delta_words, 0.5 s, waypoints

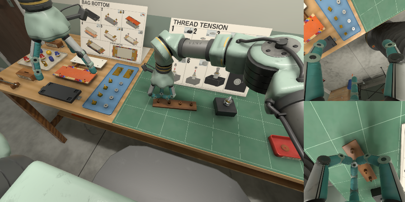R 43 477 422, 0 100 0, 92 0 40, 11, tips 0 -13 132, 11 7 132, -12 6 132. L -248 262 361, 0 100 0, 95 0 -32, 142, tips 0 82 147, 71 -41 147, -71 -41 147. Base. Camera 1332, 0 77 64, 100 0 0

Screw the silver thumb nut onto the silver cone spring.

R right 196 up 52 near 23 ccw 2 close 11t500504498i493496496m506497496 L right 1 B500500500
